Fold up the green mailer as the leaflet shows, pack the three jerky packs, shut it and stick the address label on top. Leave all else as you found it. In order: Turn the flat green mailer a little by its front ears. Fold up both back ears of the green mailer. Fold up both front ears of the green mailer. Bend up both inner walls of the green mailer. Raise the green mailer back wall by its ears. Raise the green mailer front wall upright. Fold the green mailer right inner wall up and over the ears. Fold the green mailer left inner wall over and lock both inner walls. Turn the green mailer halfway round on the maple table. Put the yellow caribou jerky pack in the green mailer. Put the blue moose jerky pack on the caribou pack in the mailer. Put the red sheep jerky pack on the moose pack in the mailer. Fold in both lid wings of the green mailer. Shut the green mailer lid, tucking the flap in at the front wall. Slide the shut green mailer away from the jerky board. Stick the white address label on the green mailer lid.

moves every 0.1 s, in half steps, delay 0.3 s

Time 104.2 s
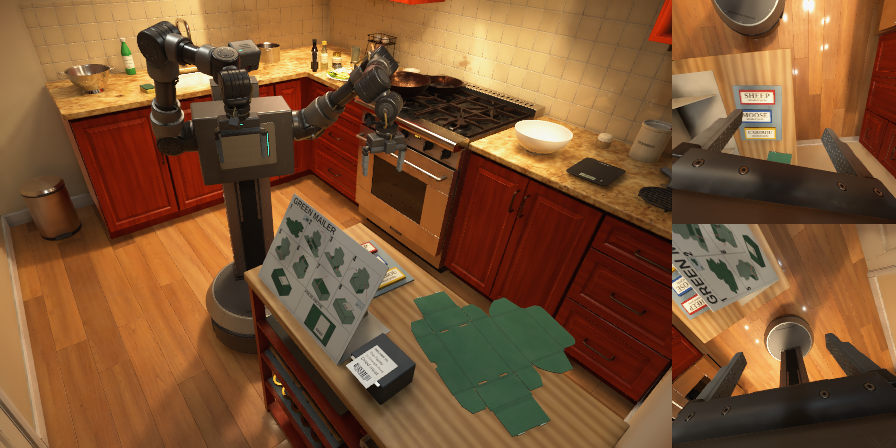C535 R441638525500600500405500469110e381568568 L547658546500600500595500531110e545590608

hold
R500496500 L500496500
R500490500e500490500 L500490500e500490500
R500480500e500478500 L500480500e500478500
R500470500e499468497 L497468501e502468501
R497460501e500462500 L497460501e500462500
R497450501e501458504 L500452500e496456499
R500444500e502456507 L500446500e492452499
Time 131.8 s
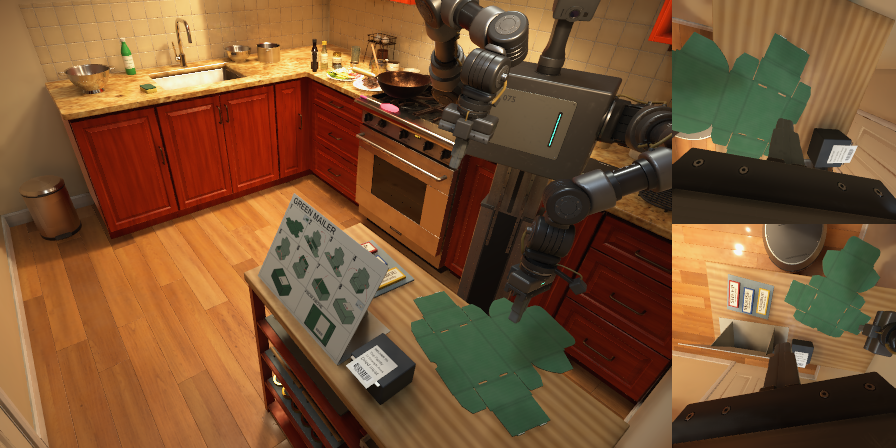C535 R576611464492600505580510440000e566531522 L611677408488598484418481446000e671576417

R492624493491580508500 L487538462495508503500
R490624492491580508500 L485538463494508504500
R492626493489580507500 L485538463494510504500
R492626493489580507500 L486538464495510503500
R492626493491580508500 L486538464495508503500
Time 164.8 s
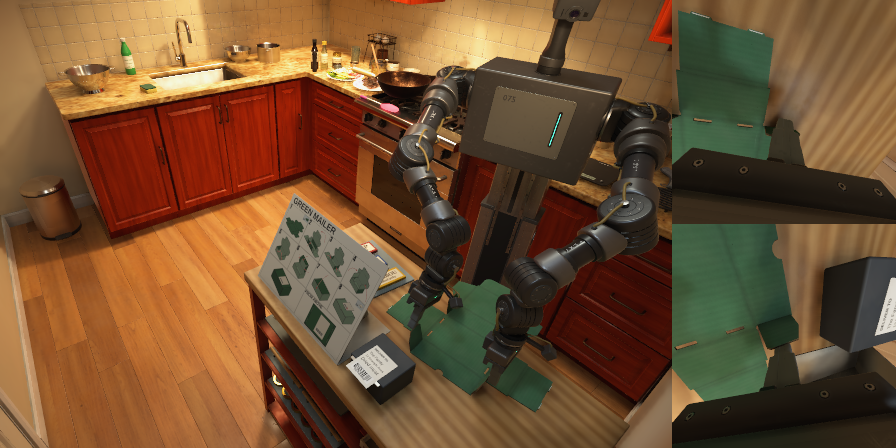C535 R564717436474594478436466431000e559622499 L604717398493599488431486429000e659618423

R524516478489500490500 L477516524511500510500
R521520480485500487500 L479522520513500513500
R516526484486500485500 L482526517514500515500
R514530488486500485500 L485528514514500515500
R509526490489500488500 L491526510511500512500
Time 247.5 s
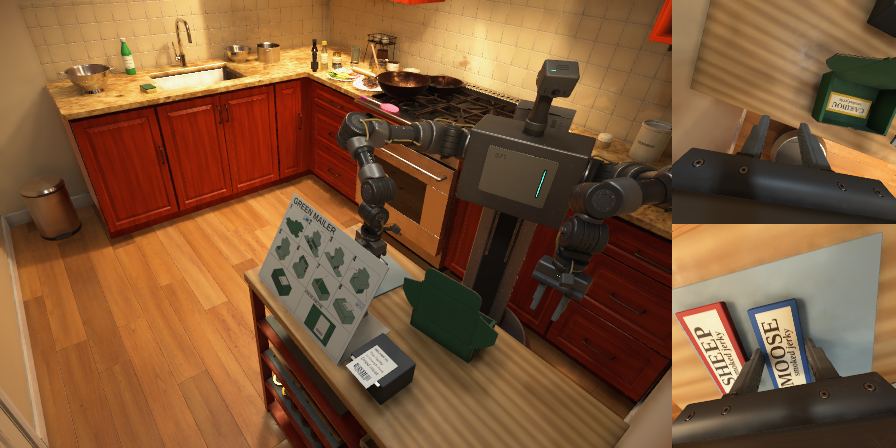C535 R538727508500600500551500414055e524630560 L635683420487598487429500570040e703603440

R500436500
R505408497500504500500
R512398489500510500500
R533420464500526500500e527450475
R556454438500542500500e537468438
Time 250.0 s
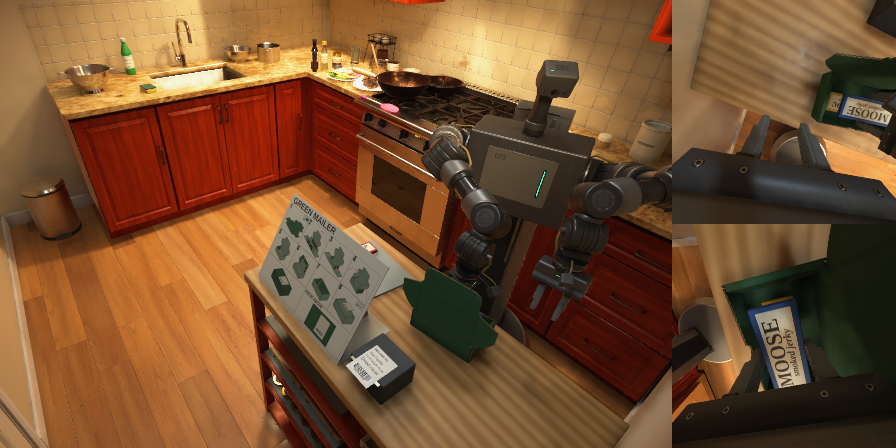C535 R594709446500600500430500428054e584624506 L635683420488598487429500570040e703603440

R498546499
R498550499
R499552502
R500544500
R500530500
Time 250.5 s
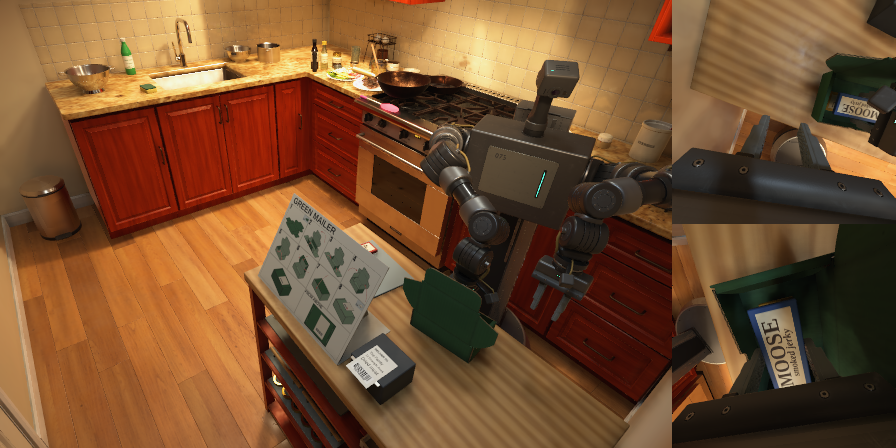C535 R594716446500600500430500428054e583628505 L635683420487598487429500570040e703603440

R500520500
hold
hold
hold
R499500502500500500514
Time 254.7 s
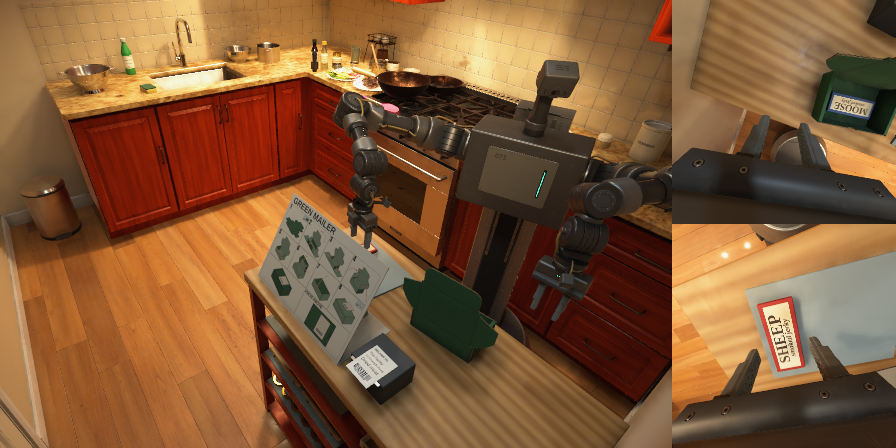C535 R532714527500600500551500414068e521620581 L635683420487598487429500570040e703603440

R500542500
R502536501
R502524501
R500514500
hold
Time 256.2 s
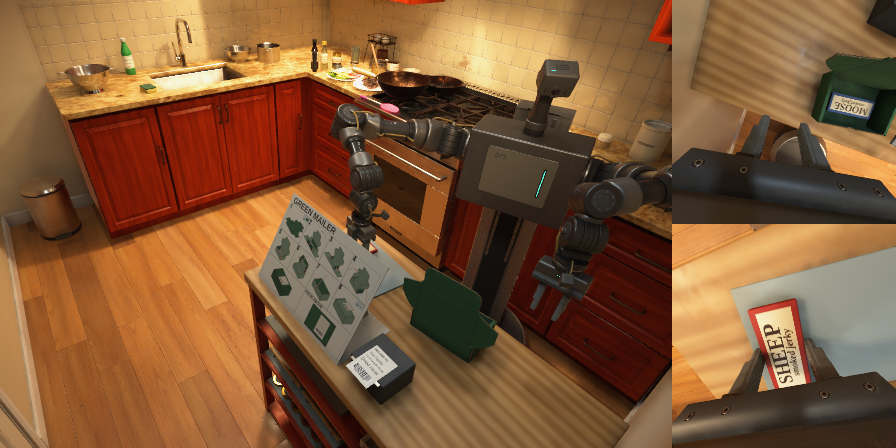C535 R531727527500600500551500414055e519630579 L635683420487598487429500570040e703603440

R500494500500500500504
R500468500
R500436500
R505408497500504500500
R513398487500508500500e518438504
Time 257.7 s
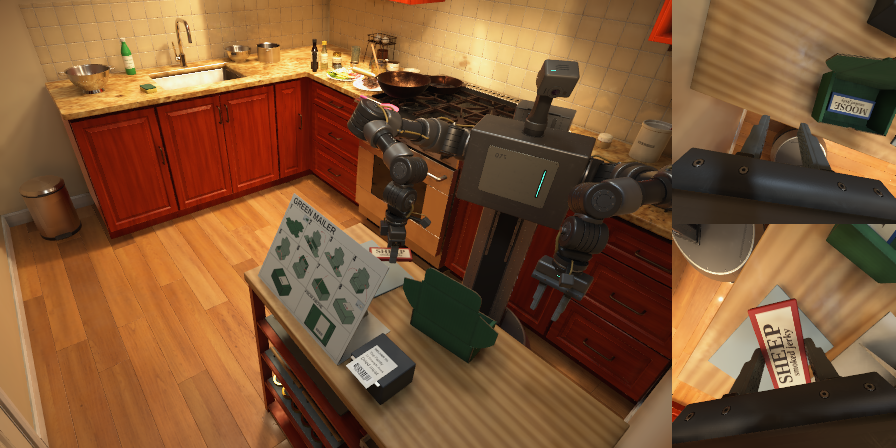C535 R556704495500600500494500400054e533615551 L635683420488598487429500570040e703603440

R581498394497556501500e589516407
R580500398498554499500e597514414
R580506398498546499500e611514418
R574516402499536502500e615526426
R563522415497520501500e605536435
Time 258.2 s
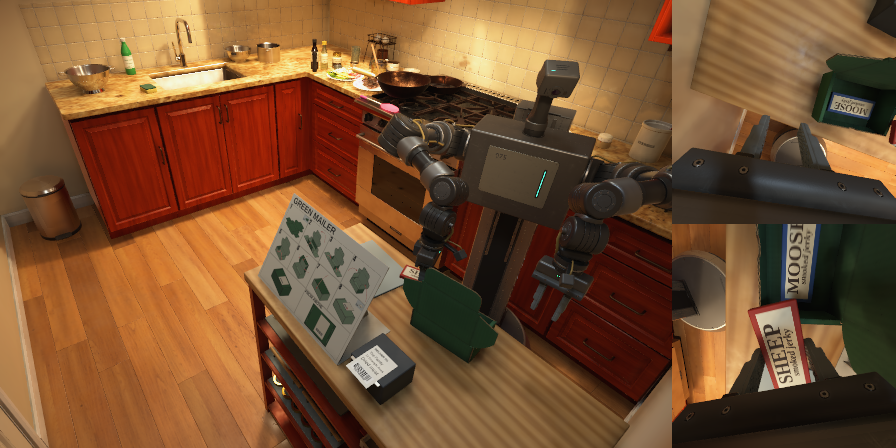C535 R579704465500600501443501418054e559617520 L635683420488598487429500570040e703603440

R548524436497508501500
R526518464
R506506489
hold
hold
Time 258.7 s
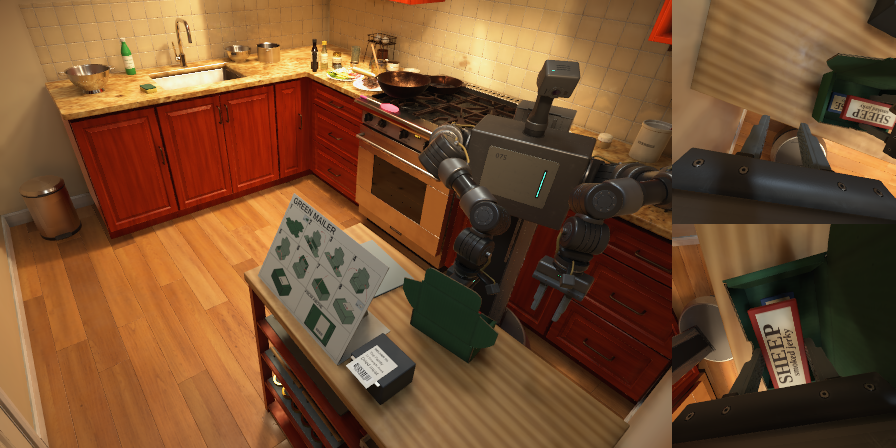C535 R595709446500600500430500429054e583625506 L635683420487598487429500570040e703603440

hold
hold
R498518499
R498540499
R498554499
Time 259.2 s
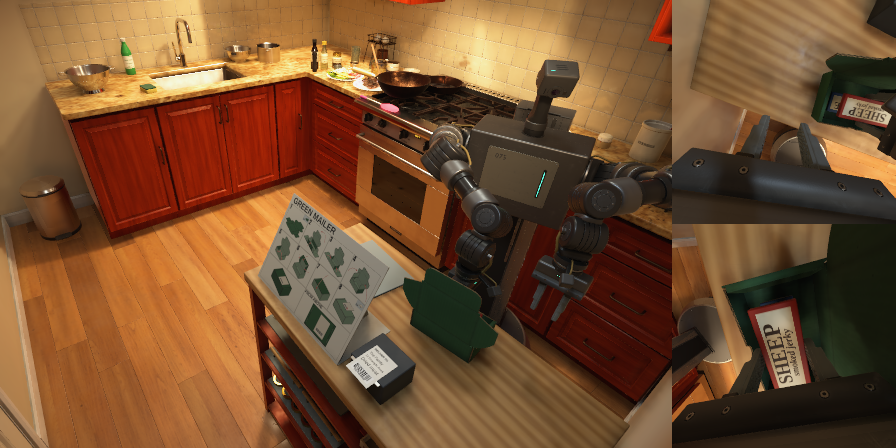C535 R594709446500600500430500429054e583625506 L635683420487598487429500570040e703603440

R498556499
R500542500
R500524500
hold
hold
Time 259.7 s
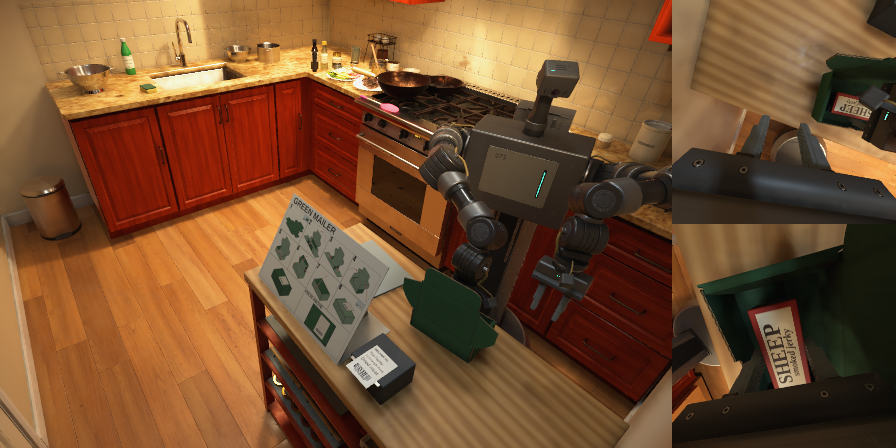C535 R594720446500600500430500429054e583631505 L635683420487598487429500570040e703603440

hold
R500502500500500500514 L495500496499508502484
R500496500 L489502494501518504500
R501470503 L486502491500526506500
R503436505500498500500 L482504490499532508500
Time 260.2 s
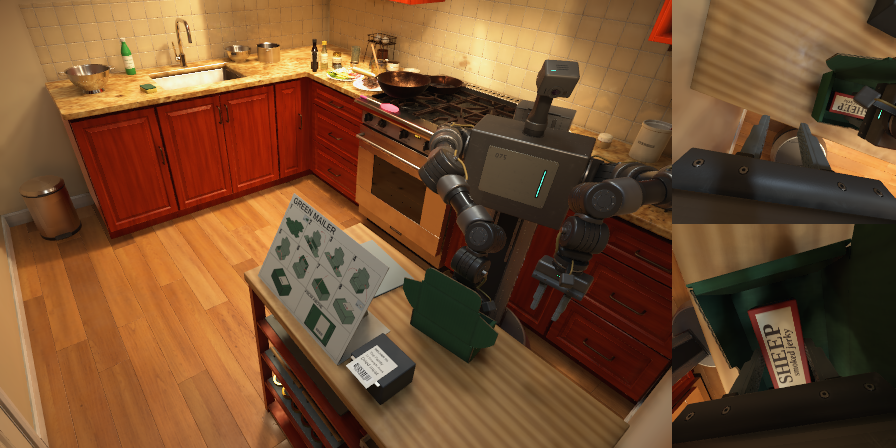C535 R594722445500600500430500429054e583633504 L635683420487598487429500570040e703603440

R499414510500488500500 L482502490499534510500
R491410516499476502500 L482502492501536511500
R479432525496454505500e478430529 L480502489501536511500
R467458531496434507500 L478502489499536510500
R461474536496424507500 L478502489499534510500
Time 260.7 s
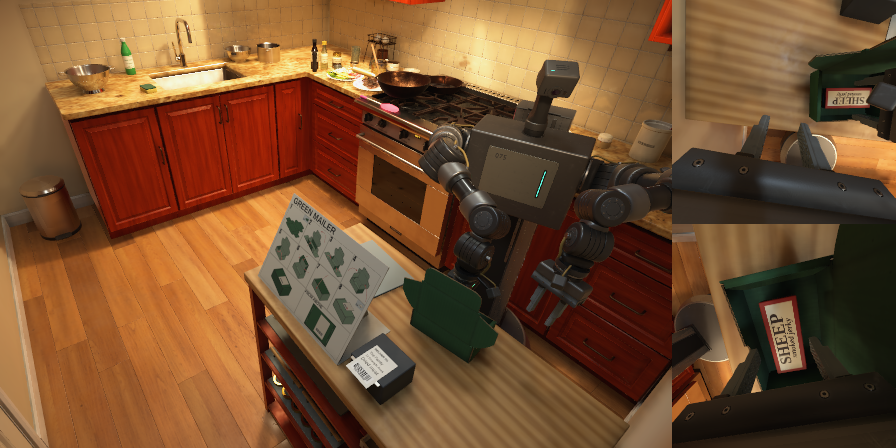C535 R594709447499600499434499425068e582626506 L631684417478597492450496586040e705605439

R460476538496422507500 L480502491499534508500
R460474538496420507500 L480504489499536508500
R462474538496420507500 L480502489501536511500
R460476538496422507500e462452553 L480504489501534511500
R460478538496422507500 L480504489499534510500
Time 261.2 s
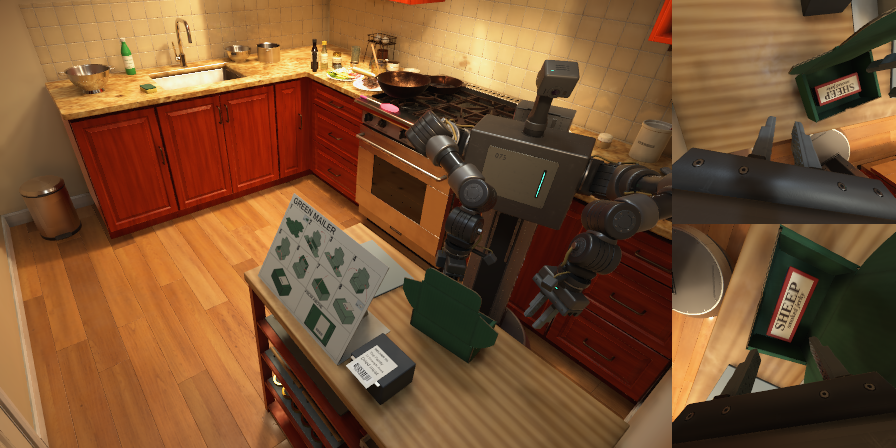C535 R584698456495600493496493400068e570608518 L625684414468595501483493598024e705609437

R461476536495422509500 L480502489499534508500
R461476536493420508500e450478555 L480502489499536508500
R462476532494420506500e450486555 L480504491501536511500
R462478526496420507500e452496550 L480504489501534511500
R466480514496420507500e460500539 L480504489499534510500
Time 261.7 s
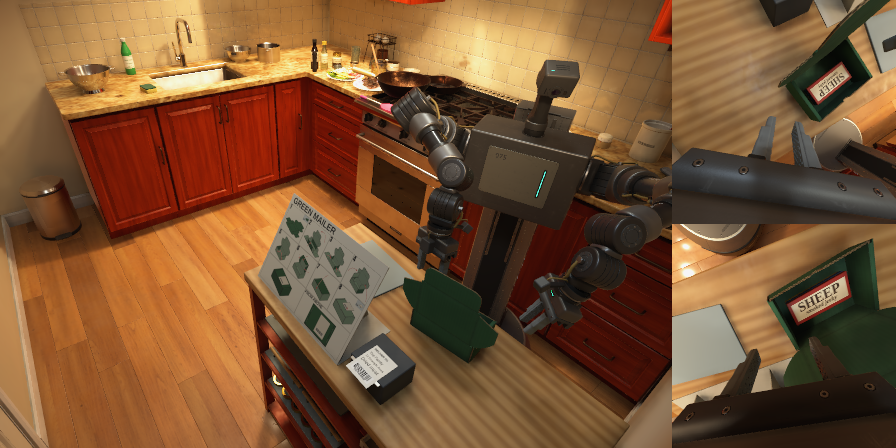C535 R575693464495599485557491418068e562599529 L621685412463592511512493599024e703611436

R472482503494422506500e469502532 L481502487499534510500
R473482493494422506500e472510520 L480504489499536508500
R473484485494420504500 L480504489499534508500
R475484475494420504500 L480502489499534508500
R476486471494420504500e501512490 L482506490501534509500
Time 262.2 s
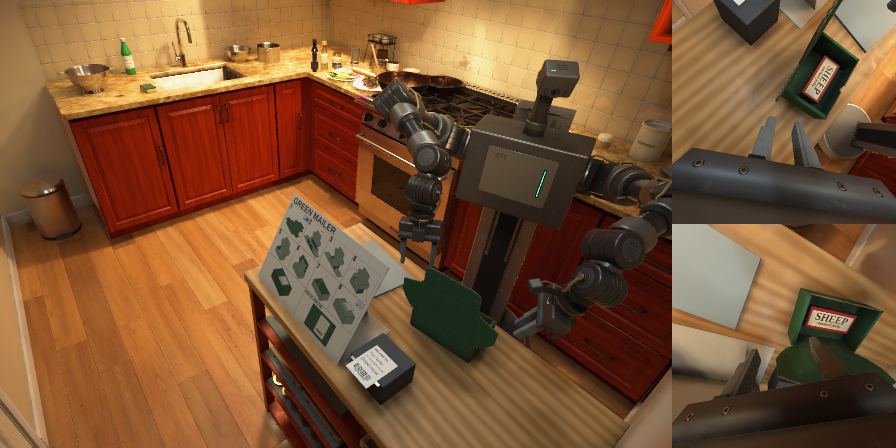C535 R566687469503598479597492476068e551598541 L616686409461589523543495590024e695614437

R479484468492420506500e503516484 L484504491499530508500
R478486470492422504500e507516477 L487502494500522506500
R481488475494434504500e512512475 L492500498501512504500
R485490480495448503500e510514476
R494494487497470503500e507510485
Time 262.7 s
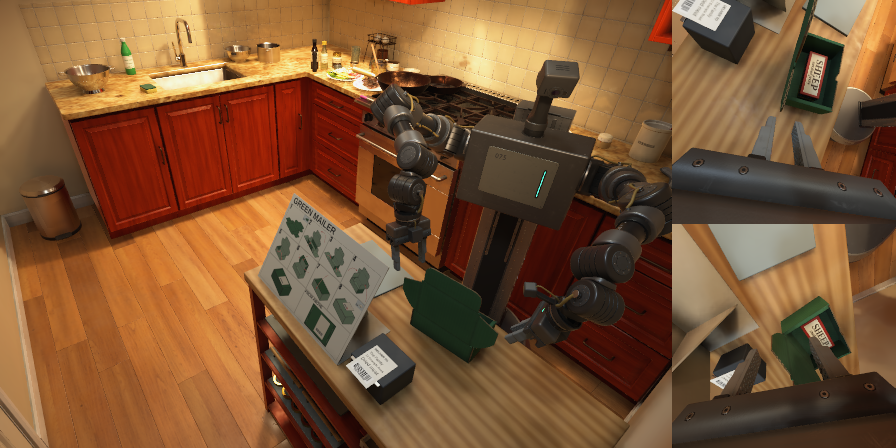C535 R560683462514597479588497547068e549601540 L611687406463586534567500574024e683620439

hold
hold
R499498502500500500500
hold
R500500500
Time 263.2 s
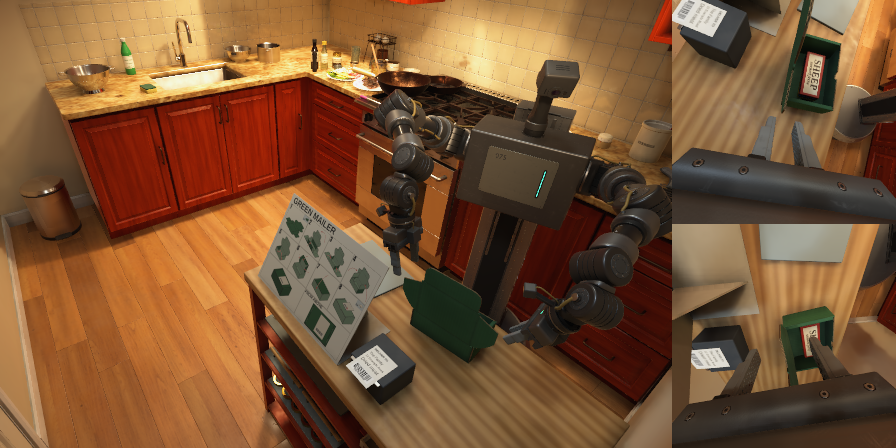C535 R557682458518597482570500571068e551603536 L610687406463586536570500572024e681621439

hold
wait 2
R503510499500500500460 L494508504
R503520497500500500460 L491518510
R504532493500500500460 L485528514
R504538493500500500460 L483534513498502499500
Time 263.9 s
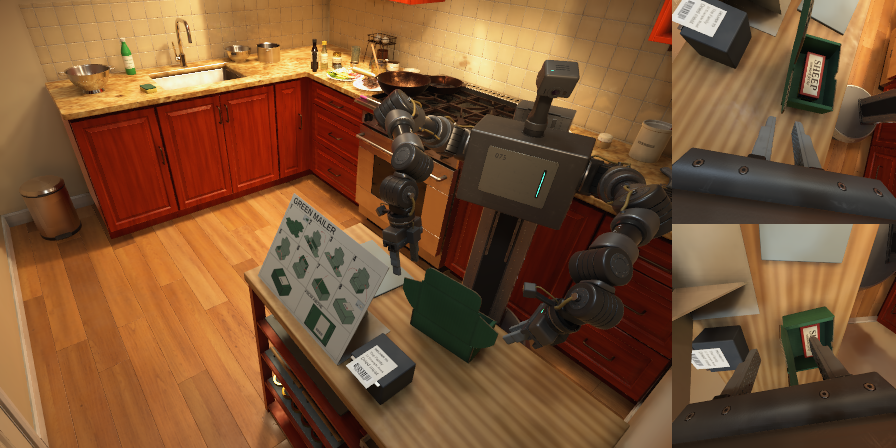C535 R557682458518597482570500571068e551603536 L610687406463586536570500572024e681621439

R506542494 L482538517
R506540494 L482536517
R506536494498500499500 L484530516
R506528496 L488522511
R503514499 L494512506
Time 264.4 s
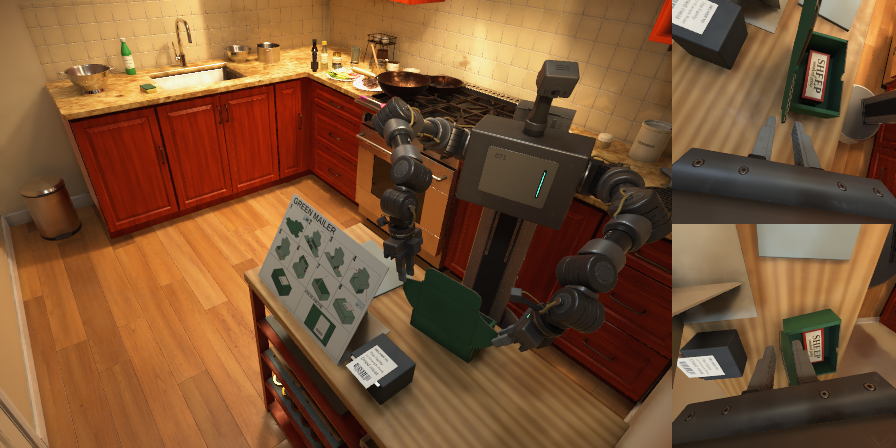C535 R559691457518597482570500571025e550608533 L606695410464586536570500571024e679625439

hold
hold
hold
R500500500
hold
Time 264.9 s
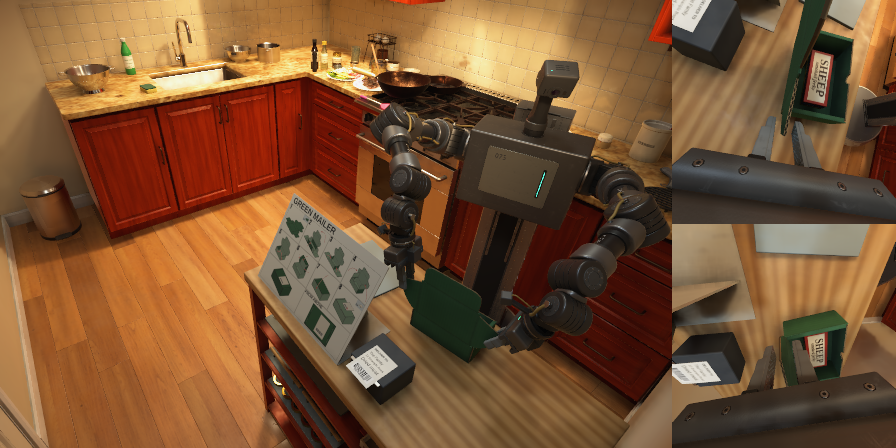C535 R559696456518597481570500571025e549612532 L604699412463586536570500571024e678627439

R500500500500500500475 L500500500500500500476
hold
hold
hold
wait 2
R502500501500506500500 L503500503500494500500
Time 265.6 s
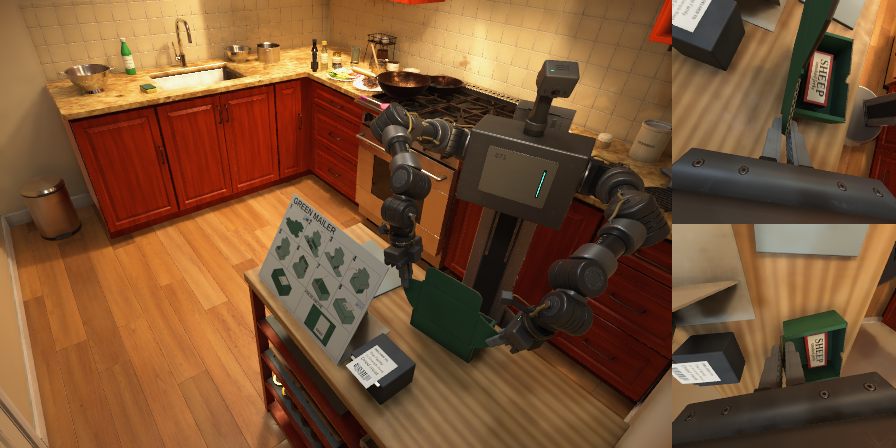C535 R559695456518597481570500571003e549612532 L604699412463586536570500571002e678627439

R505500504500518500500 L504500506500482500500
R510500508500532500500 L510500509500468500500
R515500511501546498500 L511502516502454501500
R520500511501560498500 L512502521502440501500
R524500510501570498500 L510502526502430501500
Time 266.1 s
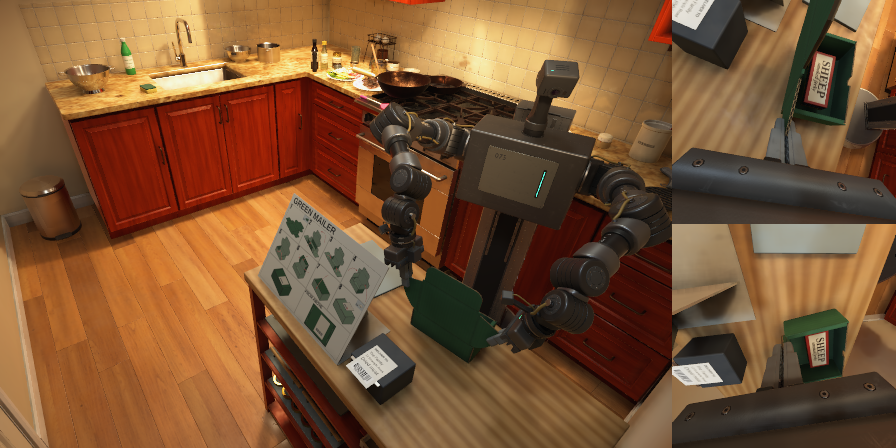C535 R560695456517597480574500567002e548612533 L605699412461586533566501575002e681626438

R529500507501578498500 L507500530502424501500
R532500504501584498500 L504500533502418501500
R534500499503586499500 L499500535502416501500e508492501
R533500494503588499500 L495500536501414503500e474482510
R530500491500584500500 L489500532499418502500
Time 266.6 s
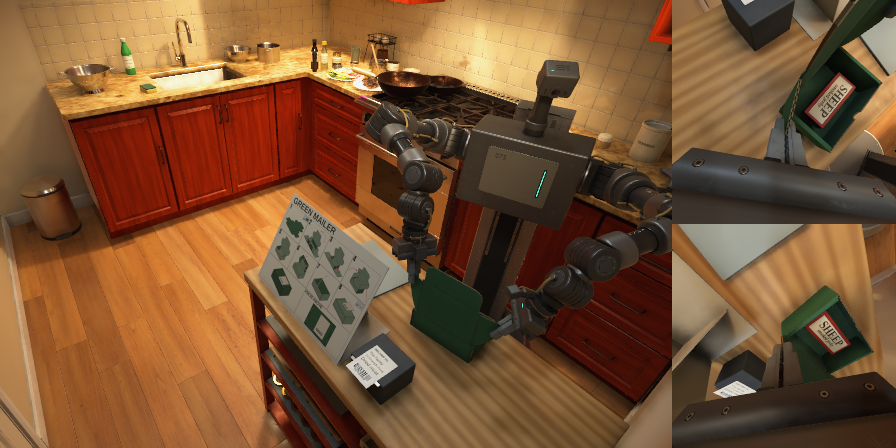C535 R565696459505596474598500519002e546612535 L607699417450586508517501599002e701625432

R525500489500574500500e552498456 L484500529500426500500
R521500488501564498500e555492461 L484502522500436500500
R516500489501554498500e553486467 L484502518500446500500
R515504494494536506500e536490480 L491506514494464506500
R515510505484518516500e517492493 L500512513484482516500
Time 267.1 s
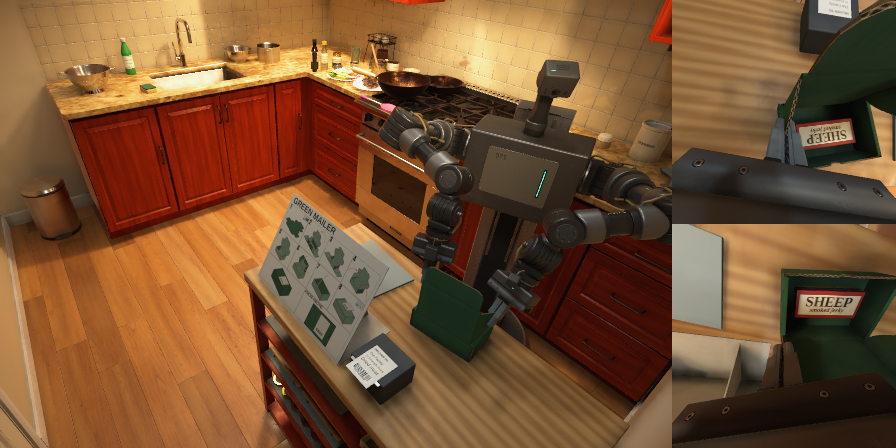C535 R573695457486597478585500448002e556612526 L606699425457586472446500584002e694621435

R517514514475504525500 L511518512475496524500
R518518516470500528500 L513522513472500529500
R516520516470498528500 L511522510472502529500
R515522513472496529500e550494474 L510524509472504527500
R511522512476496530500e569490468 L508524507471504524500
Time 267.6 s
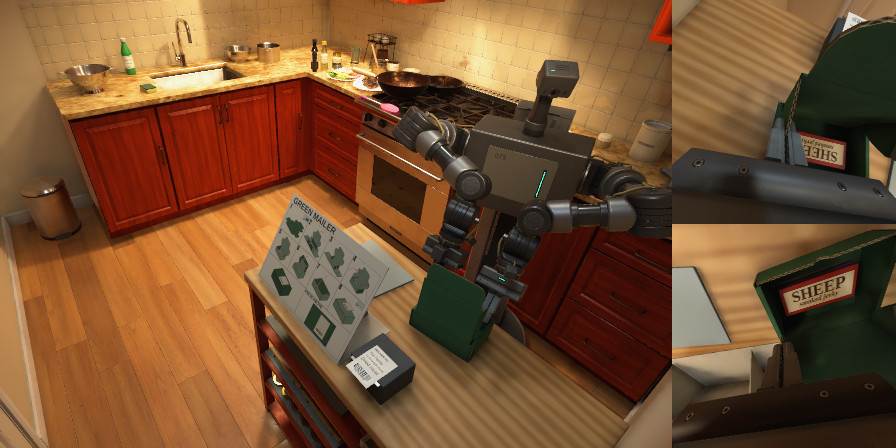C535 R576697457471592473567499426002e564610521 L605701429458577452425500566002e684621438

R509520511478496529500e569504464 L508524507474506523500
R507516511482494522500e554512469 L507518504480506517500
Re528508484
L500506500
hold
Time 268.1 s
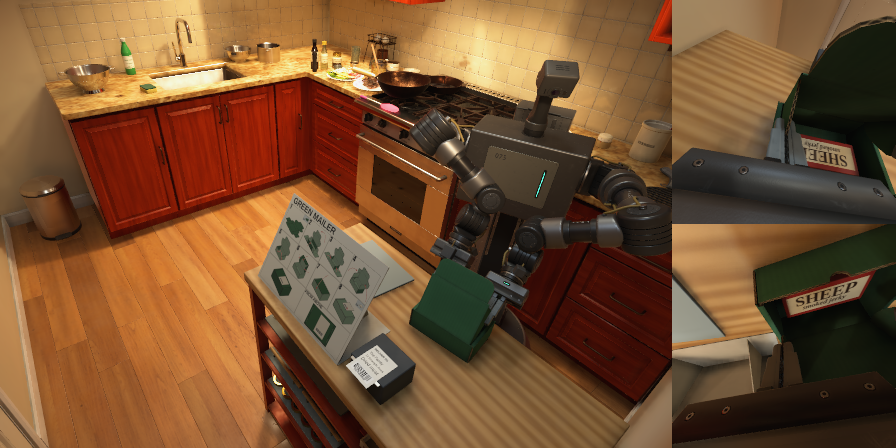C535 R580703461451572451570499428002e576610514 L608706431440550438428499569002e683632436

R500500500
R501500498500500500520 L500504500500500500500
hold
R500500500
hold
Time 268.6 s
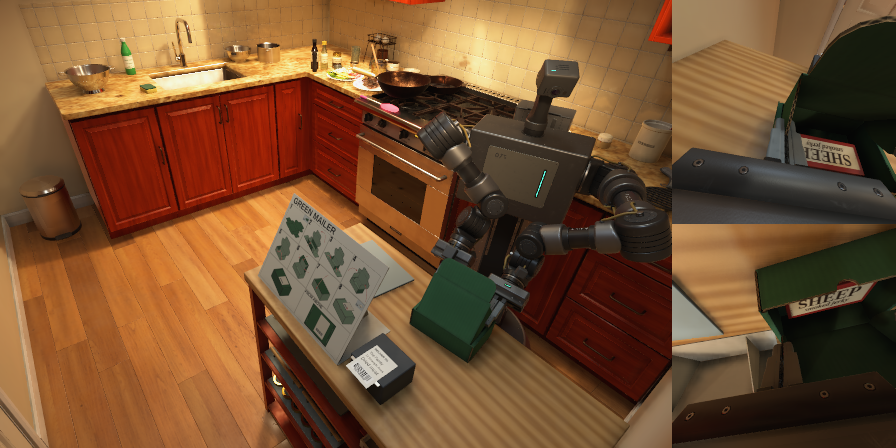C535 R580704462449568448571499430002e579611512 L608707432438545436428500570002e683634435

hold
hold
R504496501
R508490507e518484502
R514480515e532466506
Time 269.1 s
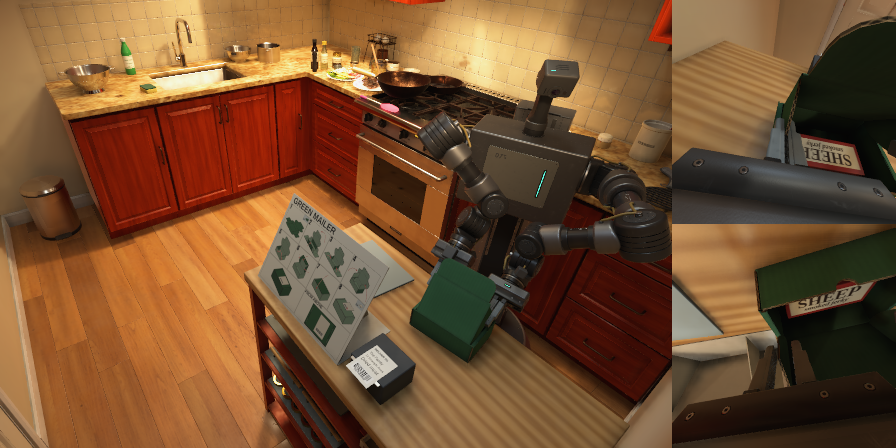C535 R580704461449568448571499430022e580611512 L608707432438545436428500570002e682634435

R522470524e539456511
R520470521
R511484512
hold
hold
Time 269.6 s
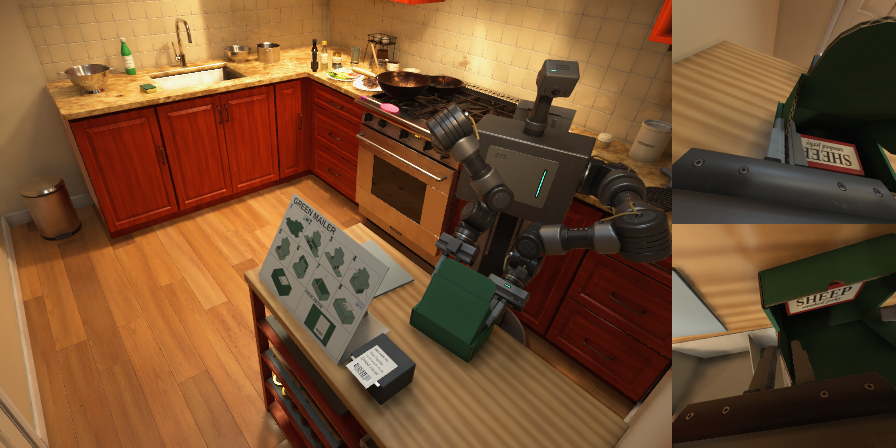C535 R584699465449568448571499430022e585605514 L608707432438544436428500570002e682634435

hold
hold
R485478520508504488516
R466456539515512473500
R458444539514524463500
R462448526509536459500
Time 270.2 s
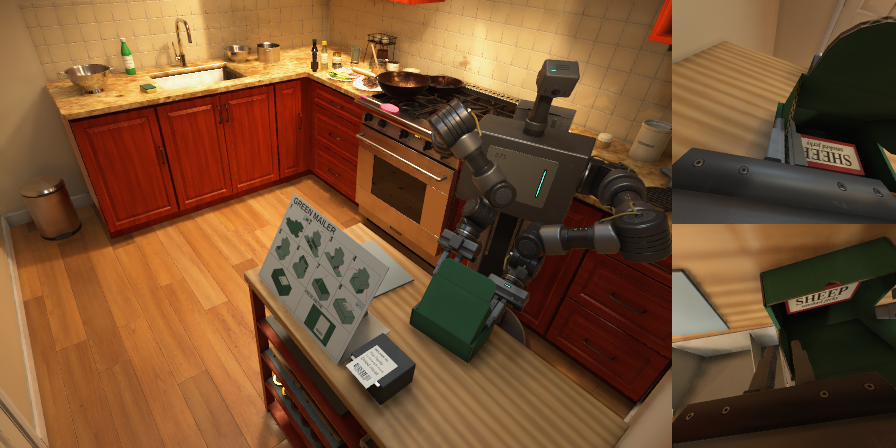C535 R584698466449569448571499429022e583601517 L608707432438544436428500570002e682635435

R473452504505550458500
R482458486501560458500
R484460478499564458500
R484460478497566459500e480502515
R489464475498568461500e492504504
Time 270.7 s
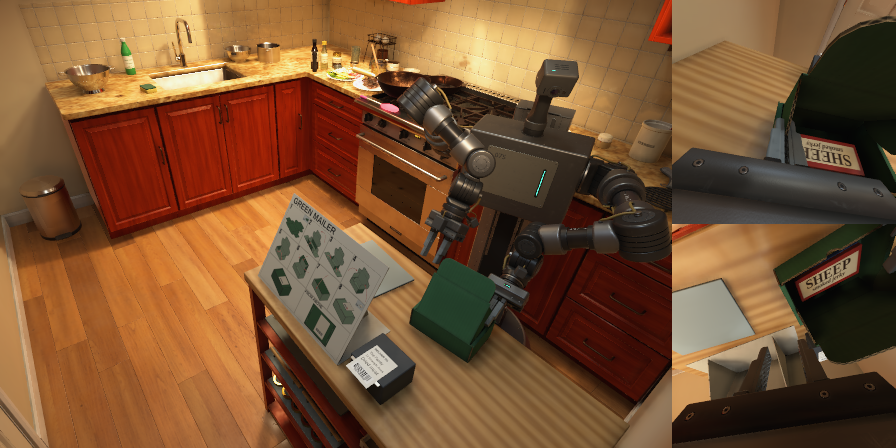C535 R576685472464587468544486411038e564593532 L608707432438544436428500570002e682635435

R500466466497568463500e508506490
R520474452497570470500e537502470
R538480441499572477500e560506450
R549486434501572479500e578512441
R551494435501566479500e579520439
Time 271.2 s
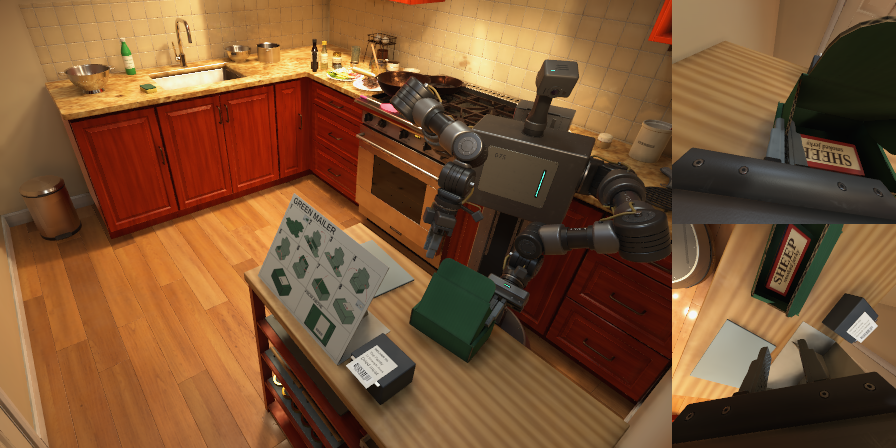C535 R574675465482597483479479405038e565594532 L608707432438544436428500570002e682635435

R546512443502544486500e568530446
R540532456505520491500e553538452
R530540480506506494500
R520534502506502494500
R515530513505500491500
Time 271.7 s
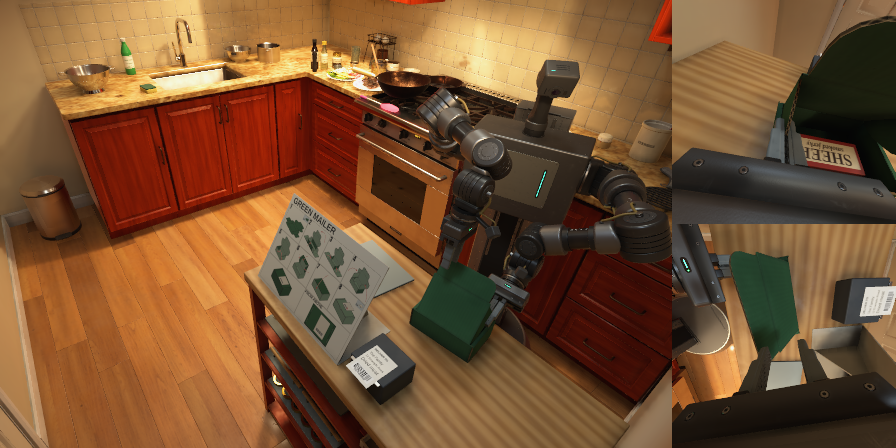C535 R585673451491599491432487428038e580598519 L608707432437544436429500570002e682635435

R512536514505498491500
R508540509506498494500
R501542503506498496500
R498538499
R497532497500500500500
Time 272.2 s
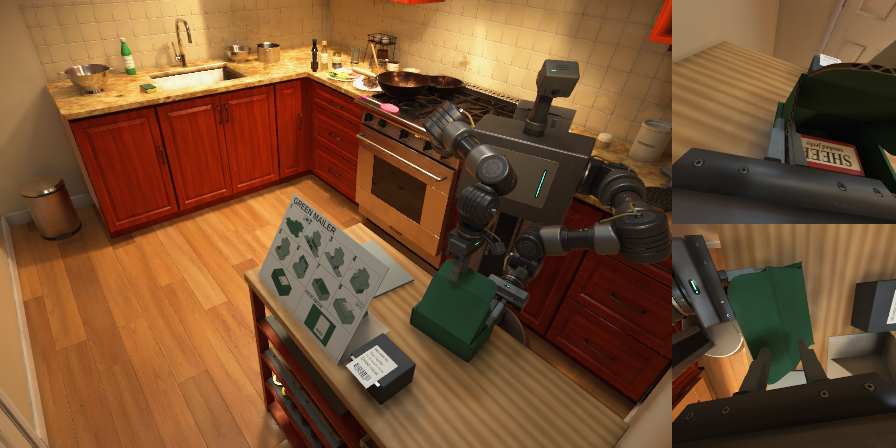C535 R590682451498600497430496429039e582604515 L608707432437544436428500570002e682635435

R494528494
R490528491
R487526487
R487526487
R489522490 L499502502
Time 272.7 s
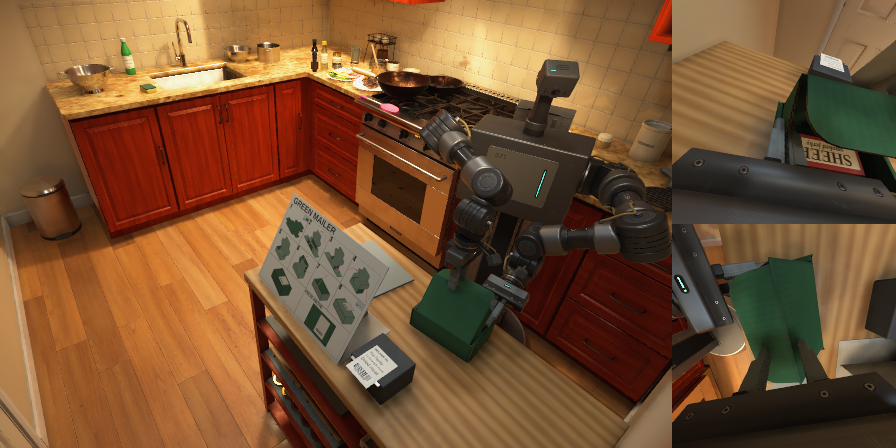C535 R591690451501600500429500429039e581609513 L608707432438544436428500570002e682635435

R490520491
R492518493
R492516493
R493512496
hold
